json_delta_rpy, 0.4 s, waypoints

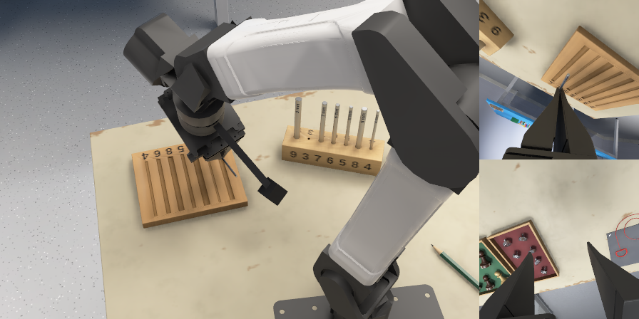R 304 -297 135, 3 -3 -100, 3 100 -3, 75. L 296 445 59, 56 2 -83, -39 89 -24, 2. Camera -243 449 648, 66 -4 -75, -10 -99 -4

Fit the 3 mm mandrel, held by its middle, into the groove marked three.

{"left": {"position": {"x": -0.5, "y": 12.7, "z": -15.5}, "rotation": {"roll": 15.0, "pitch": -2.7, "yaw": -14.6}, "grip": 0.00}}
